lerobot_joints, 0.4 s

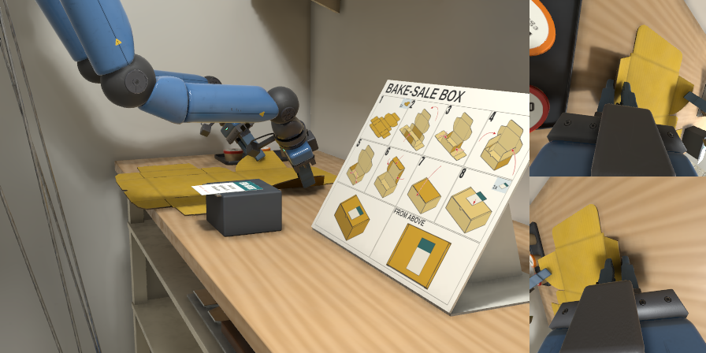R joints -4 15 71 26 -56 5, 631 -101 892, 48 39 -79, -5 -88 -47, 17. L joints 11 22 60 35 -64 -18, 649 204 892, 43 -45 -79, -6 -88 47, 16. Torso joints 805. Base. Camera -77 -1403 1196, 41 89 -20, 91 -42 -1
{"right_j1.pos": -3.6, "right_j2.pos": 15.3, "right_j3.pos": 70.5, "right_j4.pos": 25.6, "right_j5.pos": -56.2, "right_j6.pos": 4.9, "right_grip.pos": 18, "left_j1.pos": 10.5, "left_j2.pos": 22.3, "left_j3.pos": 60.0, "left_j4.pos": 35.2, "left_j5.pos": -63.8, "left_j6.pos": -18.1, "left_grip.pos": 17, "t1.pos": 805.3, "forward.pos": 0.0, "left.pos": 0.0, "turn_left.pos": 0.0}

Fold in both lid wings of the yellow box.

{"right_j1.pos": -11.3, "right_j2.pos": 16.2, "right_j3.pos": 74.4, "right_j4.pos": 9.2, "right_j5.pos": -60.1, "right_j6.pos": 17.4, "right_grip.pos": 34, "left_j1.pos": 4.9, "left_j2.pos": 20.2, "left_j3.pos": 68.7, "left_j4.pos": 22.0, "left_j5.pos": -64.9, "left_j6.pos": -10.5, "left_grip.pos": 39, "t1.pos": 805.4, "forward.pos": -0.2, "left.pos": 0.0, "turn_left.pos": 0.0}
